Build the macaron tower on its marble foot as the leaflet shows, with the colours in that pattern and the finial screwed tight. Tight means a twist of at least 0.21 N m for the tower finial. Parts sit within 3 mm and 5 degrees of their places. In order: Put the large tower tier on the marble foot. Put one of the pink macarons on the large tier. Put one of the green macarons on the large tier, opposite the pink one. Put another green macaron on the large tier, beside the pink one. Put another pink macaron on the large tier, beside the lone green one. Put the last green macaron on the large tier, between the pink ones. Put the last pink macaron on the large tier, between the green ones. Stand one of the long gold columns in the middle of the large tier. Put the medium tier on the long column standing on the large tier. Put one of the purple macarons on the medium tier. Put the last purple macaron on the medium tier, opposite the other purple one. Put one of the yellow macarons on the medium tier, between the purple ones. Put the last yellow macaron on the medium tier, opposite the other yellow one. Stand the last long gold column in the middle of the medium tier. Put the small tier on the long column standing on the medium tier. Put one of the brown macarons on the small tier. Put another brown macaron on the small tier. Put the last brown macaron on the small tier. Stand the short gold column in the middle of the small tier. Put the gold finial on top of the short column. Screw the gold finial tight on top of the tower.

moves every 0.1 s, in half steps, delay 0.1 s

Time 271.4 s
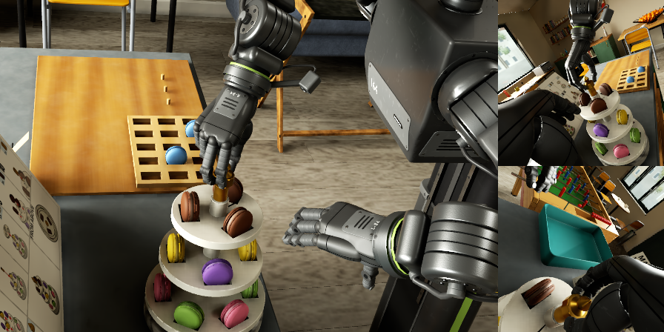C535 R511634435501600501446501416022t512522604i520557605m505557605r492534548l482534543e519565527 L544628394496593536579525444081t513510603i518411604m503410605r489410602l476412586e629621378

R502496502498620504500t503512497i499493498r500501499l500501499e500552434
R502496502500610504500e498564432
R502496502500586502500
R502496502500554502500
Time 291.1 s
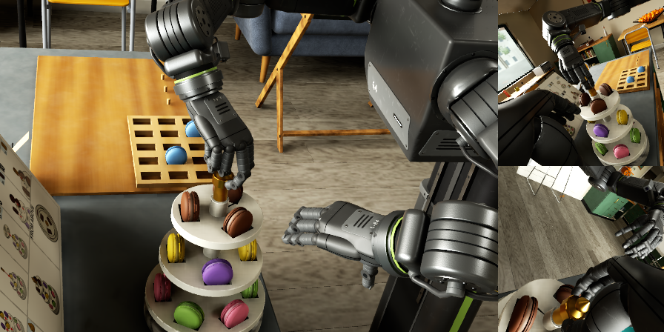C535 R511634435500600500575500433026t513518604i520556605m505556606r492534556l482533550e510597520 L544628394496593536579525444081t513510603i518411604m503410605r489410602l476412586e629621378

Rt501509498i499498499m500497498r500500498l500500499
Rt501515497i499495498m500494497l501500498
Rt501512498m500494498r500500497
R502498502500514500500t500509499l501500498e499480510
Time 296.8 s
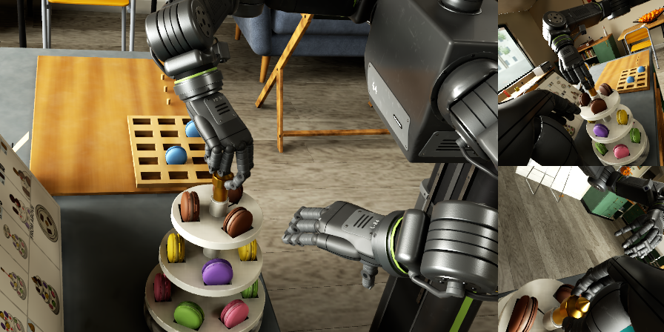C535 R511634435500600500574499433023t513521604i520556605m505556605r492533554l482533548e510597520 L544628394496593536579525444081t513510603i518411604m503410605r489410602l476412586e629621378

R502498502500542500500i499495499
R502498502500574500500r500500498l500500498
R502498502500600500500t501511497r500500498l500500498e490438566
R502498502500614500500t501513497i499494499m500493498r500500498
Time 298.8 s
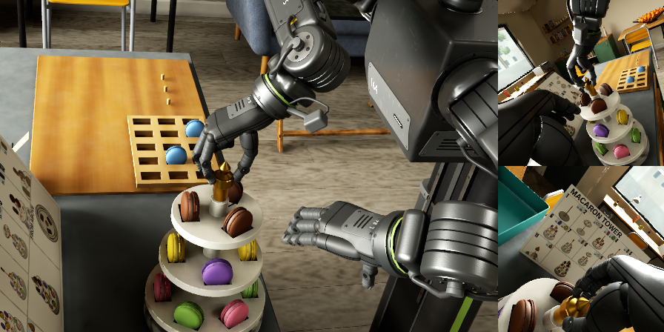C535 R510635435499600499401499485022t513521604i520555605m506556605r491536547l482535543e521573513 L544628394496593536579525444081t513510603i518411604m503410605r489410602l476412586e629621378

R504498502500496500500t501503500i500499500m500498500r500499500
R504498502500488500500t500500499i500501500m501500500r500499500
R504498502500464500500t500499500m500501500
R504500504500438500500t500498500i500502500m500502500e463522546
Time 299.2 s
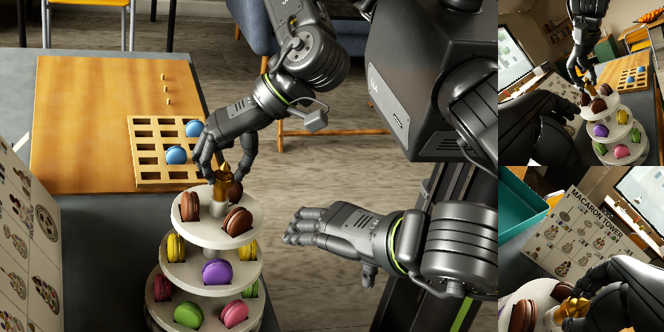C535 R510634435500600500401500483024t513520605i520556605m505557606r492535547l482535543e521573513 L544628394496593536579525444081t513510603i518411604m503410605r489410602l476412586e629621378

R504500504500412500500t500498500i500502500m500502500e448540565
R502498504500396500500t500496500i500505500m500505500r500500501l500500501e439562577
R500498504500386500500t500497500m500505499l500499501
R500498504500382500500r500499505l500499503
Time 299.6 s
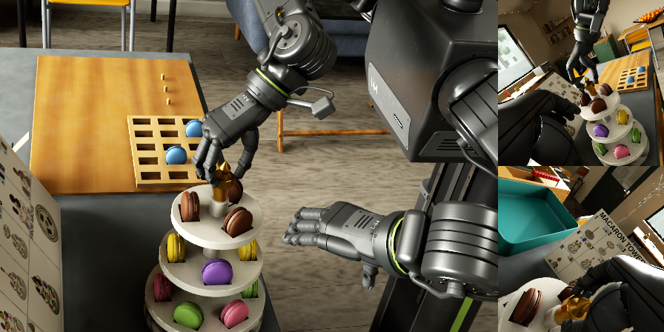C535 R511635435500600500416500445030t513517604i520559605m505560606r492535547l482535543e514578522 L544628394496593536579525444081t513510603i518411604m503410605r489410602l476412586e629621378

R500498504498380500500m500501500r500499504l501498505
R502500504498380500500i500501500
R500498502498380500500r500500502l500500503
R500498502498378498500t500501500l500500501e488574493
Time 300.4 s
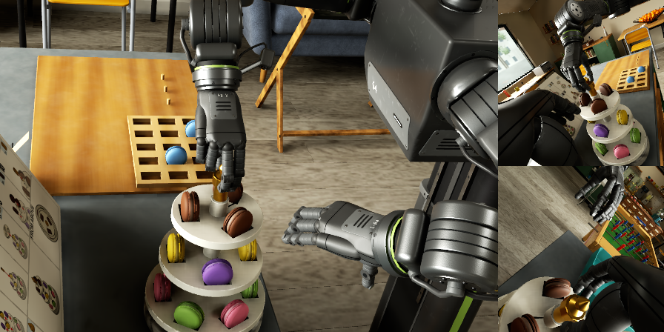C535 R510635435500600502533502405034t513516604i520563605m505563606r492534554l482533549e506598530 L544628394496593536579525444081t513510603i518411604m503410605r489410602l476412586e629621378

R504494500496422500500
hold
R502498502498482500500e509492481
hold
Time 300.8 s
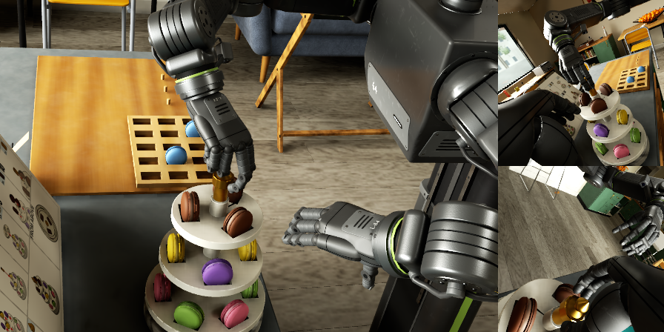C535 R511634435500600500573500432034t513516604i520563605m505563606r492534555l482533550e510597521 L544628394496593536579525444081t513510603i518411604m503410605r489410602l476412586e629621378

hold
hold
hold
Rt500505500i500495500m500494500
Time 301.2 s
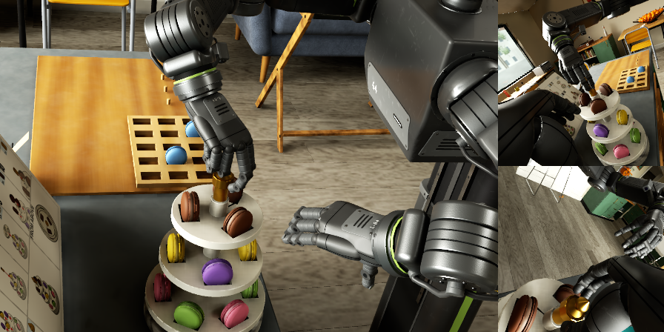C535 R510635435501600500575499433034t513516604i520563605m505563606r492534555l482533550e510596520 L544628394496593536579525444081t513510603i518411604m503410605r489410602l476412586e629621378

hold
Ri500495500m500494500
Rt500499500i500495500m500494500
Ri500495500m500494500
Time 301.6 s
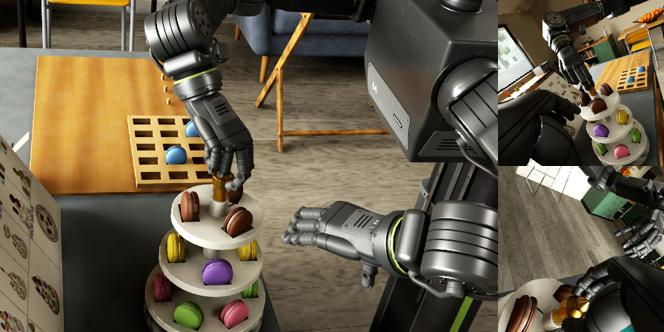C535 R510635435501600500574499433026t513519605i520558605m505557606r492534555l482533550e510596520 L544628394496593536579525444081t513510603i518411604m503410605r489410602l476412586e629621378

Rt500503500i500499500m500498499
Rt501510498i499498499m500497498r500500499l500500499
Rt501517496i499496498m499495497r500500498l500500498
R502498504500516500500t501517495i499494498m499493497l501500498
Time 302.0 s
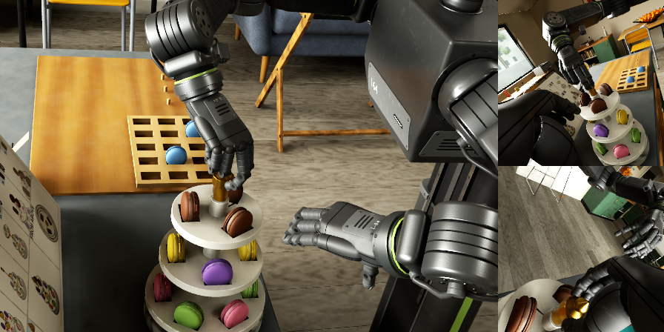C535 R511635435501600500574499433024t513520605i520557605m506556606r492534554l482533549e510596520 L544628394496593536579525444081t513510603i518411604m503410605r489410602l476412586e629621378

R502498504500542500500t501516496i499492498m499492497r500500498l501500498
R502498502500560500500t501515496m500491497r500500498l501501498
R502498502500562500500r500500498
R502498504500556500500r500500498l500500498
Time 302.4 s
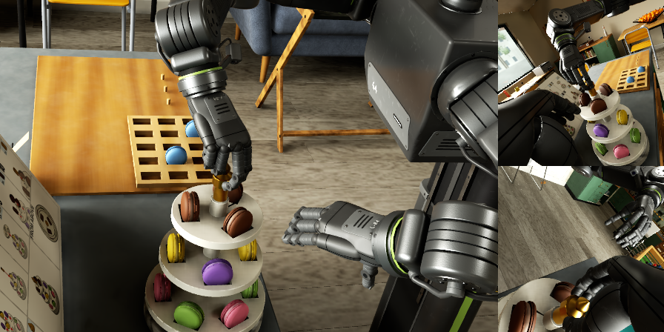C535 R511635435500600500559500419022t513521604i520556605m505556605r492534552l483534547e509595524 L544628394496593536579525444081t513510603i518411604m503410605r489410602l476412586e629621378

R502498504500552500500e498462530
R502498504498550500500r500500498l500500498
R502498502498548500500
R502498502500564500500
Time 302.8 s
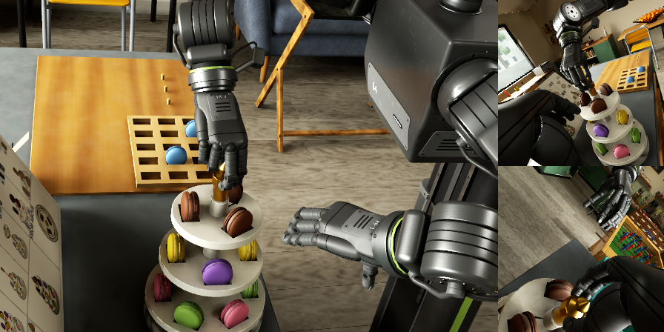C535 R511635435500600500533500405022t512521604i520556605m505556605r492534550l482534545e508590530 L544628394496593536579525444081t513510603i518411604m503410605r489410602l476412586e629621378

R502498502500592500500r500501498l500501498e540386500
R504498502500618500500e567354480
R504498504500632500500e574372462
R504498504498638500500e557428451
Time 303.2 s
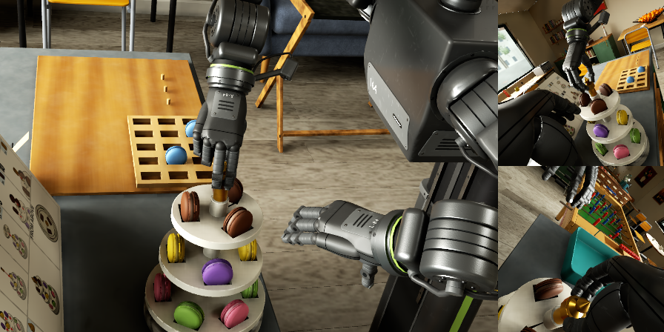C535 R511635435500600501483501402022t512521604i520555605m505556605r492535548l482535543e512575531 L544628394496593536579525443081t513510603i518411604m503410605r489410602l476412586e629621378

R502498504498642502500t503515496r499501499e529490442
R502496504498638504500e510532434
R502496504498624504500e500554432
R502496502498596502500
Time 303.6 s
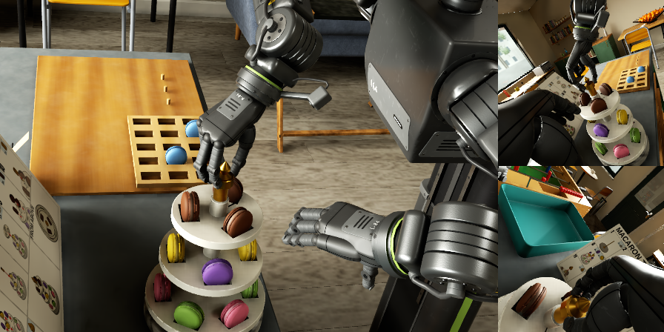C535 R510635435501600501420501440022t512521604i520556605m505556606r491536547l482535543e519567523 L544628394496593536579525444081t513510603i518411604m503410605r489410602l476412586e629621378

R504496502500560502500
hold
hold
hold
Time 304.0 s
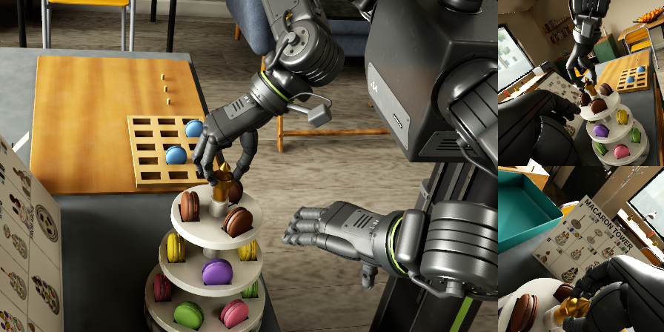C535 R510635435500600500405500470022t512521604i520555605m505556606r491536547l482535543e520572516 L544628394496593536579525444081t513510603i518411604m503410605r489410602l476412586e629621378

hold
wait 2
R504498504498496500500t502508498i499496499m500495498
R504498502498488500500t500501500i500499500m500499500e489512509
R504498502500464500500t500499500i500501500m500501500e470532528
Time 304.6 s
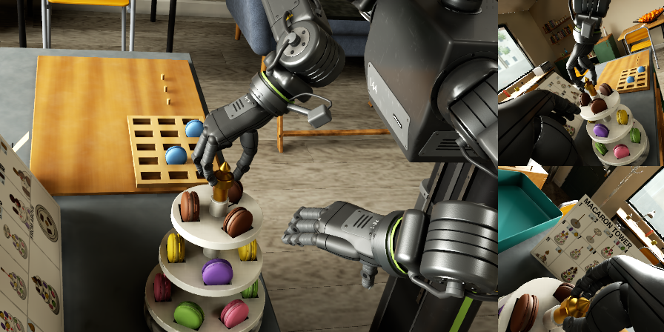C535 R510635435500600500405500470023t512521604i520556605m505557606r491536547l482535543e520572516 L544628394496593536579525444081t513510603i518411604m503410605r489410602l476412586e629621378

R502498502500438500500t500498500i500501500m500501500e455546547
R502498504500408500500t500498500i500502500m500502500e442566567
R502500504500384500500t500497500i500503500m500502500
R500500506500370500500t500496500i500505500m500506499r500500501l500499502
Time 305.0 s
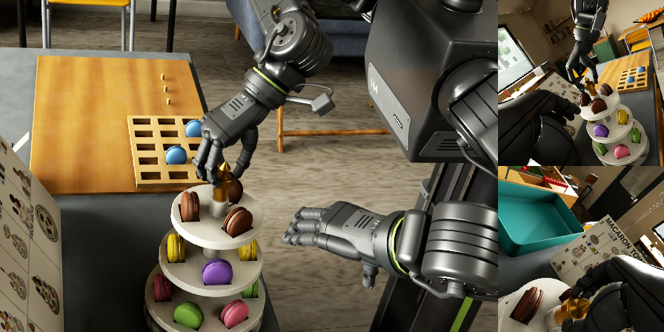C535 R511635435500600501421500438027t513519604i520558605m505559606r491536547l482535543e514578522 L544628394496593536579525444081t513510603i518411604m503410605r489410602l476412586e629621378

R500500504498364500500t500497500r500498505l500499504
R500498504498364500500m500503499r500499504
R500498502496362498500
R498498502496362498500m500499500r501498503l501499503e495574482
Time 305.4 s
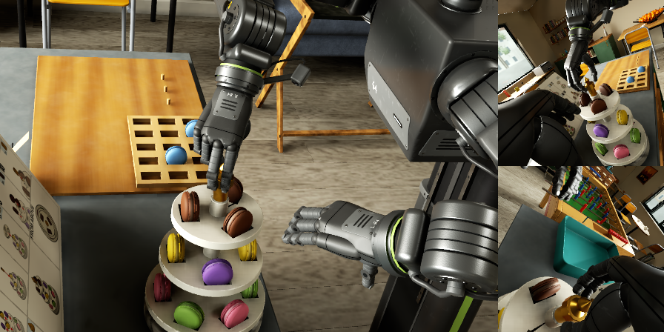C535 R511635435500600502483502401035t512516604i520562605m505564605r491535551l482534546e507589532 L544628394496593536579525444081t513510603i518411604m503410605r489410602l476412586e629621378

R500498502496362498500e507556450
R502498500496370498500r500499503e520520431
R504496500496384498500l500500502e529492422
R504496500496418498500
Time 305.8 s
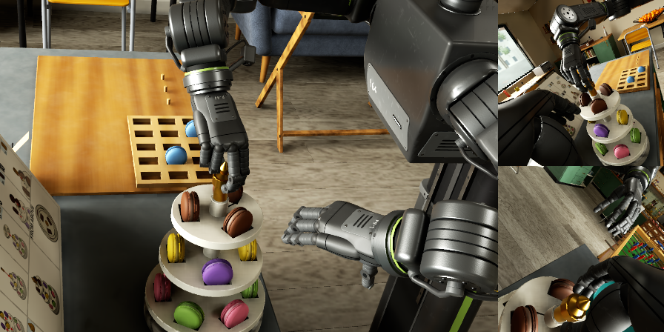C535 R510635435500600501554501416035t512515604i520562605m505563605r492533554l482533549e507599527 L544628394496593536579525444081t513510603i518411604m503410605r489410602l476412586e629621378

R504496502r500501501
hold
hold
hold
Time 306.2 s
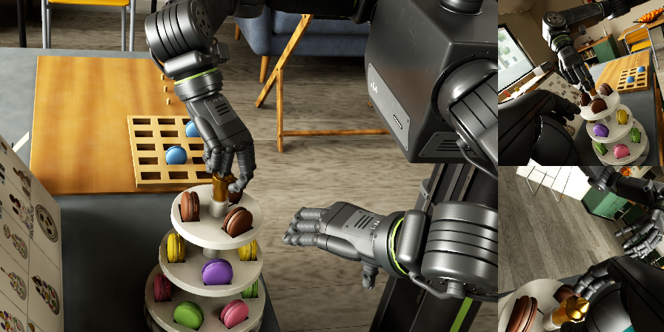C535 R511635435501600500575499434035t512515604i520562605m505563605r492534555l482533550e510597520 L544628394496593536579525444081t513510603i518411604m503410605r489410602l476412586e629621378

hold
Rt500505500i500495500m500495500
hold
Rt500505500i500495500m500495500
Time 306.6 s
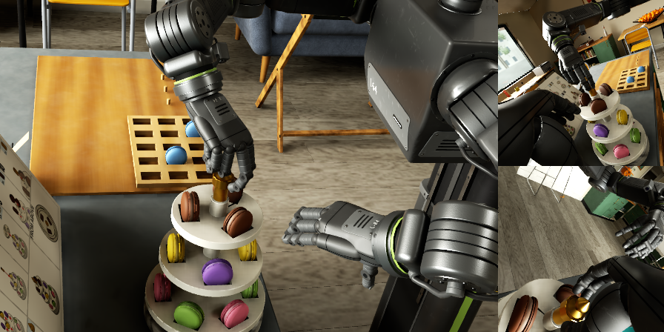C535 R511635435500600500575500434030t512517604i520560605m505561605r492534555l482533550e510597520 L544628394496593536579525444081t513510603i518411604m503410605r489410602l476412586e629621378

Rt500504500i500494500m500495500
Rt500499500i500494500m500495500
Rt500501500i499499500m500499500
Rt501507499i499497499m500498499l500500499
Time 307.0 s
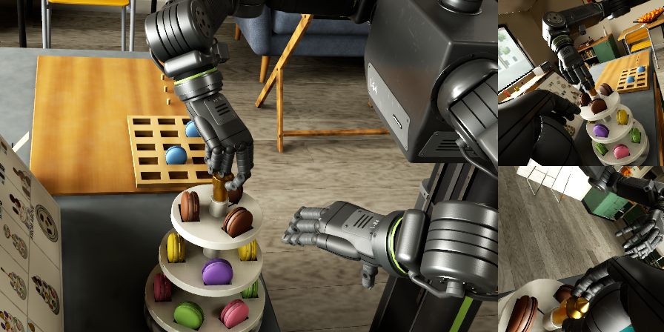C535 R511635435500600500575500434025t512519605i521556606m505556606r492534555l482533550e510597520 L544628394496593536579525444081t513510603i518411604m503410605r489410602l476412586e629621378

Rt501514497i499495498m500497498r500500498l501500498
Rt502517496i499493498m500494498
Rm500494498r500500497l501500498
R502498502500514500500i499491498m500492498l501500498e498486508
R502498502500540500500r500500498
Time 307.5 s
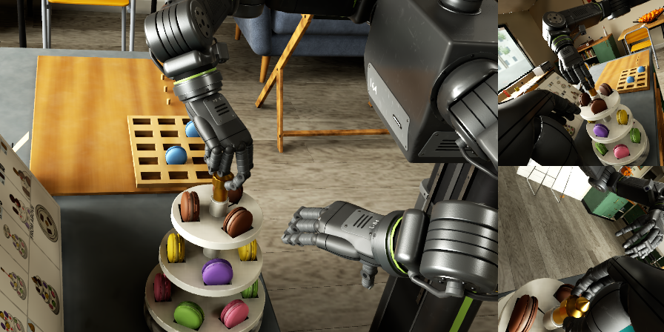C535 R510635435501600500575500434022t512521604i520556606m505556605r492534553l483533548e510597520 L544628394496593536579525444081t513510603i518411604m503410605r489410602l476412586e629621378

R502498504500572500500t501516496r500500498l500500498e487452557
R502498504500598502500m499494498r500500498l500500498
R502498504498614500500
R502498502498622500500t503516495r500500498l500500498e528378536
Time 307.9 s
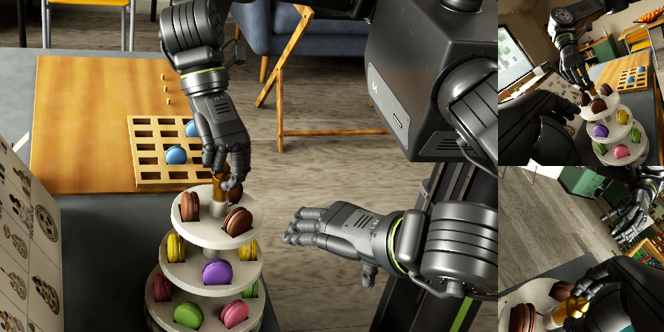C535 R510635435500600501551501414022t511521605i521555606m505555605r492534551l483533546e508591527 L544628394496593536579525444081t513510603i518411604m503410605r489410602l476412586e629621378

R502498502496624500500
R502498504498624500500e569366480
R504498504498624500500t504516496r500501499l500501499e564404464
R504498502498624500500e545452457
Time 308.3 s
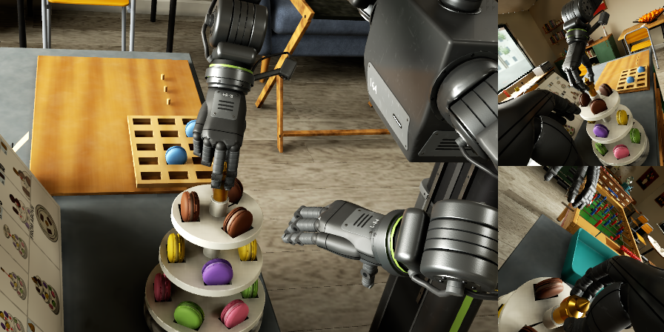C535 R510635435500600501485501401021t511521604i521555606m505555605r492534549l482533544e515571530 L544628394496593536579525444081t513510603i518411604m503410605r489410602l476412586e629621378

R502498502498624502500e523494449
R502498502498626502500e508530440
R502498502498620502500i498491497m500493497r499501499l500501499e500554434
R502496502498612502500e498564434
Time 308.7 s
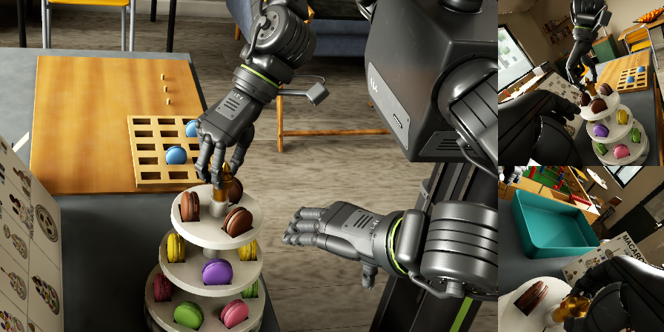C535 R510635435501600501427501432021t512522604i521556606m505556605r492534548l482534543e520566523 L544628394496593536579525444081t513510603i518411604m503410605r489410602l476412586e629621378

R504496502500586502500
R504496502500554502500
hold
hold
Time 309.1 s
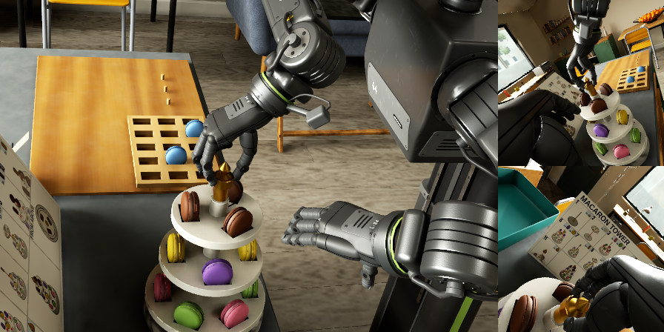C535 R510635435500600500403500477022t511521604i521555605m505555605r491535547l482535543e520573515 L544628394496593536579525444081t513510603i518411604m503410605r489410602l476412586e629621378

hold
hold
R504498502500496500500t504512497i498493498m500495498r500501500
R504498502500488500500t501504499i499498499m500498499
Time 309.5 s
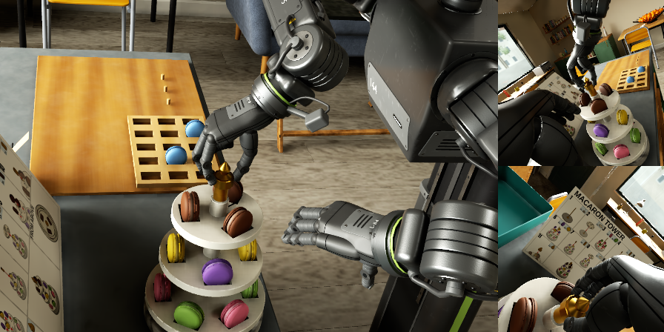C535 R510635435500600500402500481022t511521604i521556605m505555605r491535547l482535543e521574514 L544628394496593536579525444081t513510603i518411604m503410605r489410602l476412586e629621378

R502498502500466500500t500499500i500501500m500501500r500499500
R502498502500438500500t500498500m500501500r500499500e463524546
R504498502500404498500t500498500i500501500m500502500e440558571
R502500504500378498500t500498500i500502500m500502500e433578584
